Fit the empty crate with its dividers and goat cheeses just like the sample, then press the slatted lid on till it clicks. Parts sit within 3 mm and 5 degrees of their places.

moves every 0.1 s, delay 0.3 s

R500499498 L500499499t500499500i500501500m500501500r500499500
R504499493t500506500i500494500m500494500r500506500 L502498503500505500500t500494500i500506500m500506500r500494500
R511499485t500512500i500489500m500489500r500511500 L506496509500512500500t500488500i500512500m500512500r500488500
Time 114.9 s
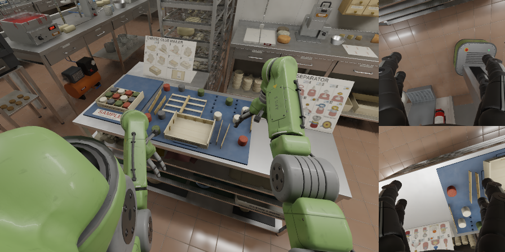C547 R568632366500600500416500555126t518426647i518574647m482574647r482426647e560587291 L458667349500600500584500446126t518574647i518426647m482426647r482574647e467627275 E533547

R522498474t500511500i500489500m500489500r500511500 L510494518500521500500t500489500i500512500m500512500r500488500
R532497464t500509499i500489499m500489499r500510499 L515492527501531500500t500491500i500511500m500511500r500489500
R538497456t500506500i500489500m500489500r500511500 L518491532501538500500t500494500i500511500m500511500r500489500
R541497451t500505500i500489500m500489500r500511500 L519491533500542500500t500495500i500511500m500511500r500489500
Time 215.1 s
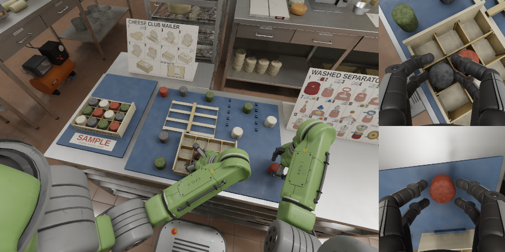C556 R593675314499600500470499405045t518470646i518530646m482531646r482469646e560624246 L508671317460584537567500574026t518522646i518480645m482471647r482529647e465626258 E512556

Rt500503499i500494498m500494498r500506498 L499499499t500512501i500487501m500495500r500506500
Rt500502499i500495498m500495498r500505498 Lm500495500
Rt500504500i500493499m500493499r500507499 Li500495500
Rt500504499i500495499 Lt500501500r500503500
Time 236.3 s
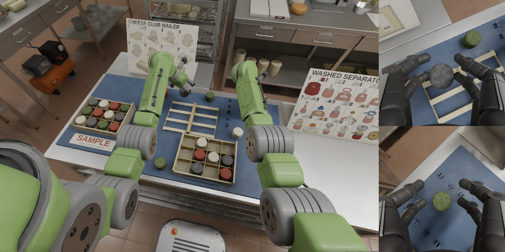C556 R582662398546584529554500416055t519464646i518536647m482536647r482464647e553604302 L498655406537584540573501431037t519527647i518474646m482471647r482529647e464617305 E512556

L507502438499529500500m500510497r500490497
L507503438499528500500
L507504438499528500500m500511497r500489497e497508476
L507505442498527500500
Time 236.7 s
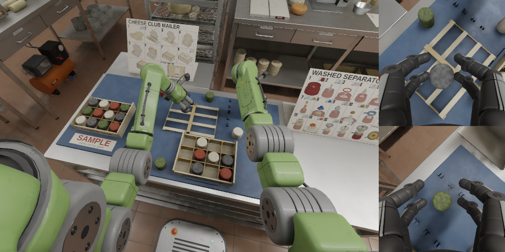C556 R582663398546584529554500416055t519464646i518536647m482536647r482464647e553604302 L501656379550584522539501408037t519527647i518474646m482471647r482529647e461622290 E512556

L506505447498525500500r500488497
L505505459499519499500m500512497
L504505471499514499500r500487497
L502502484499508500500
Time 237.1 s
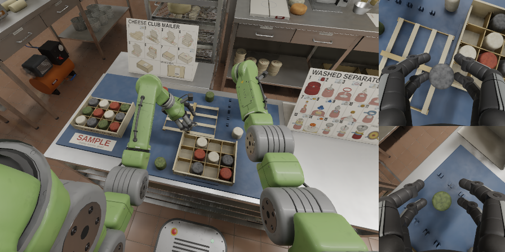C556 R582662399546584529554500416055t519464646i518536647m482536647r482464647e553604303 L504657355554584502503501400037t519527647i518474646m482471647r482529647e460625279 E512556

L501501493m500513497r500486497
hold
Lm500514497
Lt500498500i500501500m500510498r500490498
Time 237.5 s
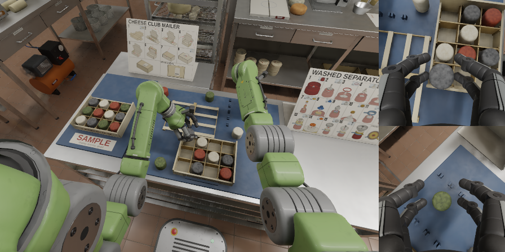C556 R582662399546584529554500416055t519464646i518536647m482536647r482464647e553604303 L505659347554584495490500401037t519527647i518474646m482471647r482529647e460625276 E512556

L500502499t500499500m500504499r500496499
L500507499t500495499i500506499m500508498r500492498
L500513498
L500518498i500505499
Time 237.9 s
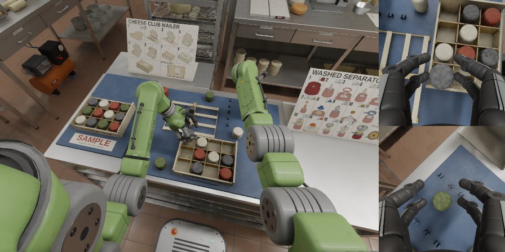C556 R582662399546584529554500416055t519464646i518536647m482536647r482464647e553604303 L505659346554584494490500401035t519526647i518474646m482471647r482529647e460625275 E512556

L501519499
L500518499
L500515499
L500510499500500500500
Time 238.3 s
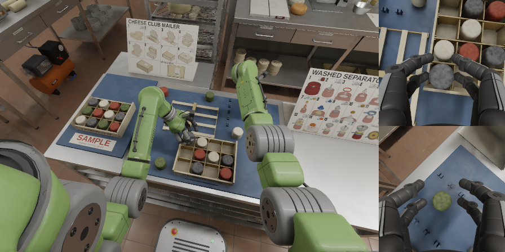C556 R582662399546584529554500416055t519464646i518536647m482536647r482464647e553604303 L505666346554584494490500401026t519522646i518480645m482471647r482529647e460628275 E512556

L500505499t500502500i500498500m500506499r500494499
Lt500507501i500492501m500501500r500499500
Lt500512501i500487501m500496500r500504500
Lt500511501i500487501m500494500r500505500
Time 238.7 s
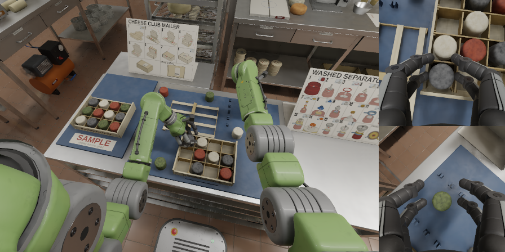C556 R582662399546584529554500416055t519464646i518536647m482536647r482464647e553604303 L505672346554584494489500401026t519522646i518480645m482471647r482529647e460629274 E512556

Lm500494500r500505500
Lm500497500
Lm500498500
hold
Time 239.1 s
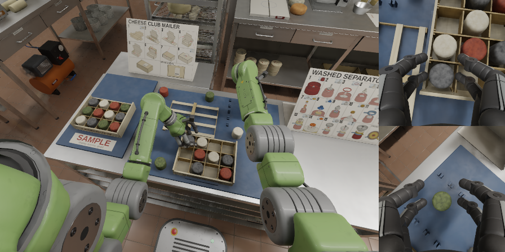C556 R582662399546584529554500416055t519464646i518536647m482536647r482464647e553604303 L505672347554584494489500401052t519534647i518466646m482466647r482534647e460630274 E512556

L500492499t500501500i500499500
L500483500
L494479511500497500500
L487479528500493500500
L480483542500485500500
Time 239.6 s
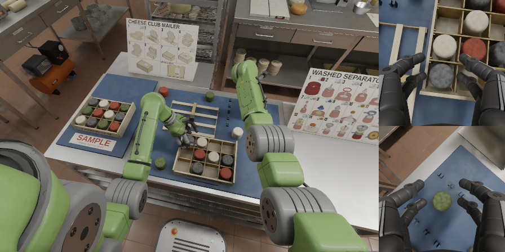C556 R582662399546584529554500416055t519464646i518536647m482536647r482464647e553604303 L505669347554584494490500401054t519535647i518465646m482464647r482535647e460628275 E512556

L477488550500477500500
L475492552500473500500
L475494552501471500500
L475496552501471501500
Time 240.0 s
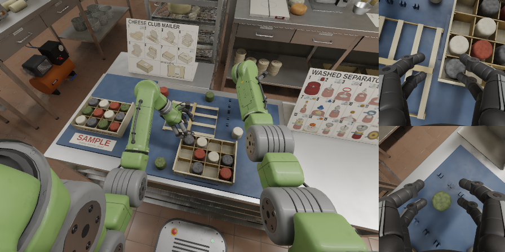C556 R582662399546584529554500416055t519464646i518536647m482536647r482464647e553604303 L499662361555584502506499400055t519536647i518465646m482464647r482535647e459624285 E512556

L475497553501471501500
L476498554501471501500
L476500553502471501500
L476501553502471501500
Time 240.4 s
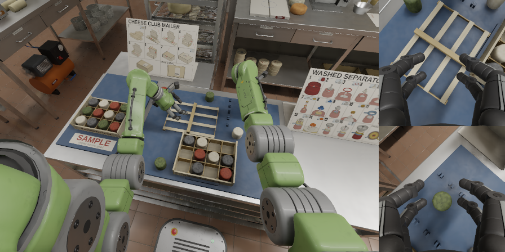C556 R582662399546584530554500416055t519464646i518536647m482536647r482464647e553604303 L488660384549584523545499411055t519536647i518464646m482464647r482535647e457621295 E512556

L476501553501471501500
L478502551501472500500
L481503546502475501500
L485503535502480501500
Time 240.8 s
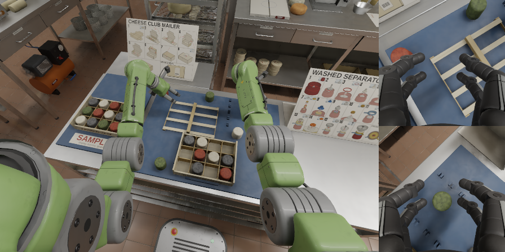C556 R582662398546584529554500416055t519464646i518536647m482536647r482464647e553604302 L477660408535584541578499437055t519536647i518464646m482464647r482535647e456616307 E512556

L490502524502486501500
L494502512501492501500
Re500497503 L498500503e502501506
hold
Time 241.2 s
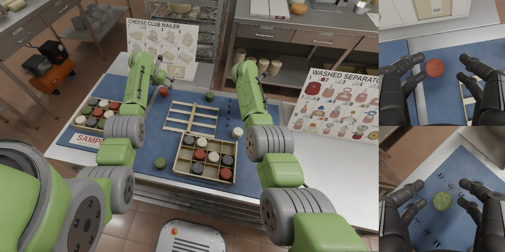C556 R582662398546584529554500416055t519464646i518536647m482536647r482464647e553604302 L469662425521584550593499463055t519536647i518464646m482464647r482535647e457610316 E512556

hold
hold
hold
hold
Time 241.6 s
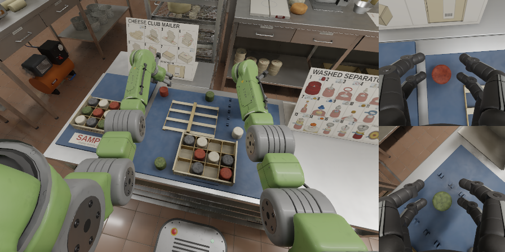C556 R582661398546584529554500416055t519464646i518536647m482536647r482464647e553603302 L467661429517584552595500470055t519536647i518464646m482464647r482535647e457608319 E512556

L502500499500499500500
hold
hold
hold
R500503498
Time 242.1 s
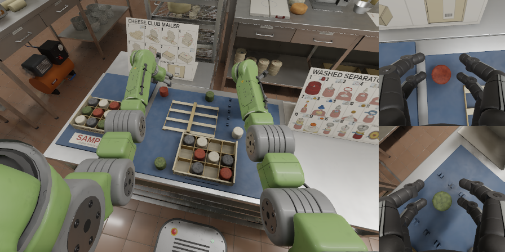C556 R582662398546584529554500416055t519464646i518536647m482536647r482464647e553603302 L468662429516584552596500470055t519536647i518464646m482464647r482535647e457608319 E512556

R500508498
R500513498
R500516499
R500517498
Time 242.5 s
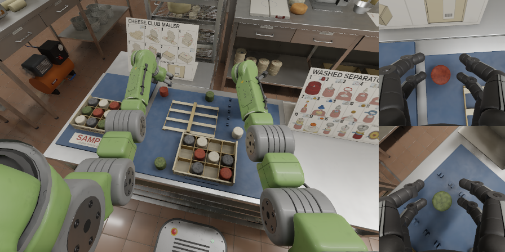C556 R582663398546584529554500416055t519464646i518536647m482536647r482464647e553603302 L468662429516584552596500471055t519536647i518464646m482464647r482535647e457608319 E512556

R501515498
R501511498
R500508497t500503500i500497500m500497500r500503500
R500503497t500505500i500495500m500495500r500505500
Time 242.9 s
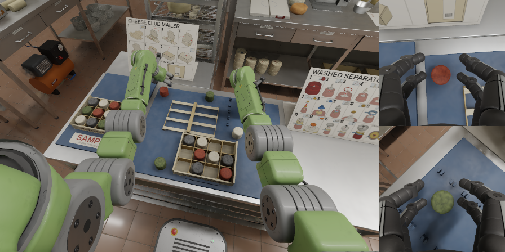C556 R582671399546584529554499416055t519464646i518536647m482536647r482464647e553605303 L468662429516584552596500471055t519536647i518464646m482464647r482535647e457608319 E512556

Ri500495500m500495500r500505500
Rt500505500i500495500m500495500r500505500
Rt500505500i500495500m500495500r500505500
Rt500503500i500495499m500495499r500505499
